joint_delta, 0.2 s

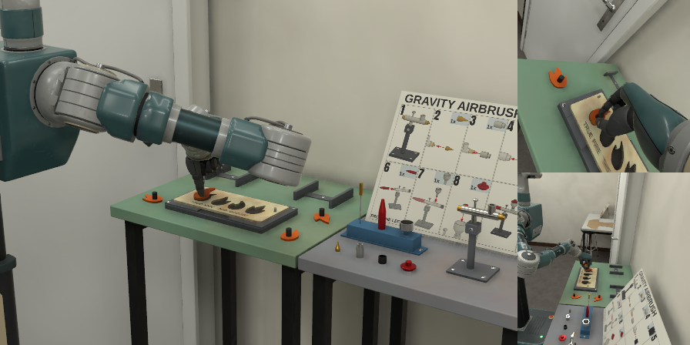R joints 63 53 -84 128 32 -56 48, 468 -42 48, 17 3 -99, 78 60 15, 1, tips 15 34 124, 16 56 125, 7 45 63, -10 42 56, -22 41 51. Torso joints 706. Base. Camera -880 -1312 683, 74 60 -31, 63 -78 0

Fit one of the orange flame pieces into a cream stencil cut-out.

R498500499495496509496499t501513496i502488495m500499500r500500500l500500500 B500500500
